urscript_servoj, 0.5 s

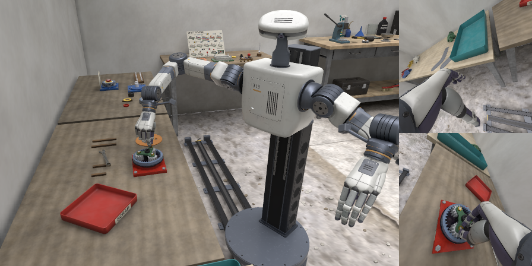R joints 134 85 -145 116 -87 41 173, 472 -351 89, 0 0 -100, 82 57 0, 1, tips 15 34 124, 16 57 126, 7 43 75, -10 40 66, -22 39 59. L joints -16 65 46 122 72 -89 12, 409 473 188, 0 0 -100, -100 0 0, 96, tips 15 12 123, 21 -106 124, 4 -106 125, -13 -107 122, -28 -104 102. Torso joints 611. Base. Camera 1121 652 705, -62 -65 -44, -72 69 -1
servoj([2.3395, 1.4759, -2.5343, 2.0293, -1.5198, 0.7185, 3.0155]) # right
rq_move(253) # right
set_thumb([0.015, 0.034, 0.124]) # right
set_index([0.016, 0.057, 0.126]) # right
set_middle([0.007, 0.043, 0.075]) # right
set_ring([-0.010, 0.040, 0.066]) # right
set_little([-0.022, 0.039, 0.059]) # right
servoj([-0.2843, 1.1273, 0.8005, 2.1279, 1.2582, -1.5615, 0.2169]) # left
rq_move(0) # left
set_thumb([0.015, 0.012, 0.123]) # left
set_index([0.021, -0.106, 0.124]) # left
set_middle([0.004, -0.106, 0.125]) # left
set_ring([-0.013, -0.107, 0.122]) # left
set_little([-0.028, -0.104, 0.102]) # left
set_torso([0.611])
set_base([0.000, 0.000, 0.0000])

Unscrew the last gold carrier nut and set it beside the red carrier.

servoj([2.2271, 1.4314, -2.4465, 1.9459, -1.2765, 0.7393, 2.6417]) # right
rq_move(254) # right
set_thumb([0.016, 0.043, 0.121]) # right
set_index([0.017, 0.047, 0.122]) # right
set_middle([0.007, 0.043, 0.072]) # right
set_ring([-0.010, 0.040, 0.063]) # right
set_little([-0.021, 0.039, 0.056]) # right
servoj([-0.2816, 1.1329, 0.7993, 2.1278, 1.2609, -1.5628, 0.2212]) # left
set_torso([0.609])
